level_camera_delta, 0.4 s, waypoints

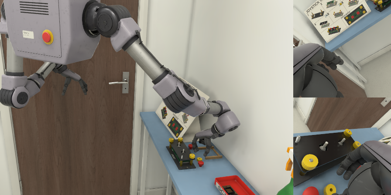R 298 631 1034, -1 100 0, -68 -1 74, 34, tips 14 22 124, 23 71 125, 5 72 125, -11 41 66, -27 38 59. L -373 465 1307, 0 100 0, -94 0 -34, 96, tips 15 12 123, 26 -105 124, 5 -106 125, -16 -106 122, -40 -102 103. Base. Camera 1484, 2 34 94, 100 -6 0

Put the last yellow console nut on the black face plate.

R500537500499499500501t499499500i500501500r500500500l500500500 L500500499500500500500 B500500500
